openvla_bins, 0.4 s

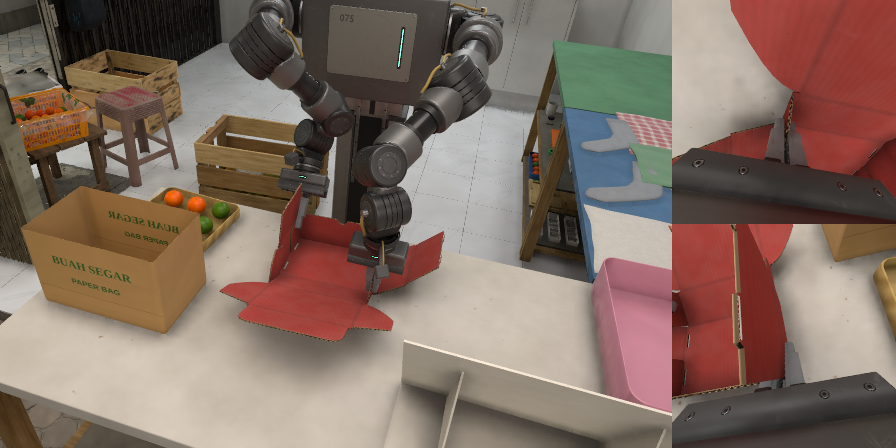R -95 -2 1215, -20 98 -8, -97 -19 17, 5. L 75 125 1075, -7 73 68, -96 -23 15, 3. Base. Camera 1533, 6 -82 -57

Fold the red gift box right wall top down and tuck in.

128 128 128 128 128 128 0 133 115 142 126 133 122 8 128 128 128
